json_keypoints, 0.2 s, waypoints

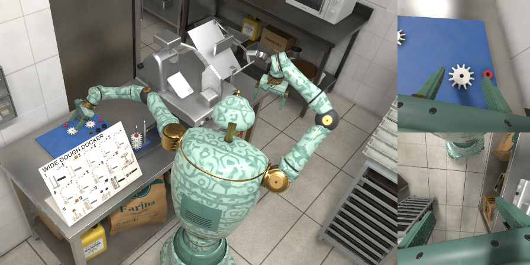R 337 -84 459, 0 0 -100, 0 100 0, 110. L 122 832 59, -57 36 -74, 54 84 0, 67. Base. Camera -979 -215 1498, 67 22 -71, 40 -91 11
{"right": {"points": [337.1, -84.9, 578.7, 337.2, -149.4, 458.4, 337.2, -19.4, 459.0]}, "left": {"points": [190.0, 788.1, 148.0, 145.4, 868.3, 59.3, 98.1, 795.3, 59.7]}, "base": [0.0, 0.0, 0.000]}

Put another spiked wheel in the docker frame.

{"right": {"points": [337.4, -85.1, 578.6, 337.5, -149.6, 458.3, 337.5, -19.6, 458.9]}, "left": {"points": [188.0, 789.3, 147.7, 145.5, 870.9, 59.3, 97.0, 798.6, 58.8]}}
